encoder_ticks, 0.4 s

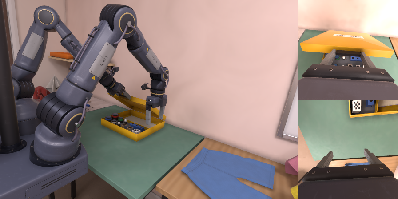R joints -11 28 -21 96 -12 55 -91, 475 -278 181, 0 0 -100, 100 0 0, 100. L joints -50 38 -19 111 -96 30 117, 534 1 232, 78 0 -63, 0 -100 0, 80. Torso joints 501. Base. Camera -195 -719 502, 78 56 -27, 60 -79 8
1922,2365,1808,3144,1907,2676,1018,100,1474,2479,1836,3314,951,2389,3375,80,501,0,0,2048

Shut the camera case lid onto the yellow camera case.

1922,2366,1809,3143,1907,2676,1017,100,1480,2501,1848,3354,914,2383,3444,74,501,0,0,2048
